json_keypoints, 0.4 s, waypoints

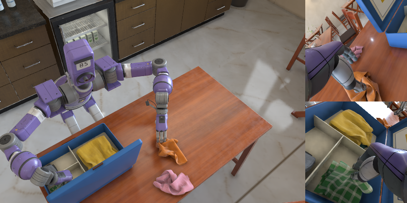R 494 -344 96, -1 -15 -99, 0 99 -15, 0, tips 14 37 125, 22 49 125, 3 48 126, -12 46 122. L 568 218 142, 7 -6 -100, -82 57 -9, 68, tips 15 -5 124, 21 -88 125, 4 -88 125, -13 -89 121. Base. Camera 1216 -372 1486, -50 41 -77, 60 80 3
{"right": {"points": [494.7, -326.1, 214.3, 493.8, -353.5, 97.0, 493.8, -333.7, 94.1], "thumb": [14.3, 36.7, 125.2], "index": [22.3, 49.0, 125.3], "middle": [3.4, 48.0, 125.9], "ring": [-12.1, 46.4, 122.0]}, "left": {"points": [559.6, 224.9, 261.7, 532.3, 243.2, 138.3, 603.9, 193.4, 146.1], "thumb": [14.9, -5.5, 124.3], "index": [21.1, -88.0, 125.3], "middle": [4.2, -87.9, 125.1], "ring": [-12.8, -88.7, 121.5]}, "base": [0.0, 0.0, 0.000]}

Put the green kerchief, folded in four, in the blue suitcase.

{"right": {"points": [494.2, -296.9, 189.8, 493.6, -325.7, 72.9, 493.6, -305.9, 69.8], "thumb": [16.6, 51.9, 120.4], "index": [20.5, 40.6, 122.3], "middle": [4.1, 44.1, 123.9]}, "left": {"points": [559.6, 224.8, 261.7, 532.3, 243.1, 138.3, 603.8, 193.4, 146.1], "index": [21.1, -88.2, 125.3], "middle": [4.2, -87.8, 125.0], "ring": [-12.8, -88.9, 121.5]}, "base": [-0.3, 0.3, 0.000]}
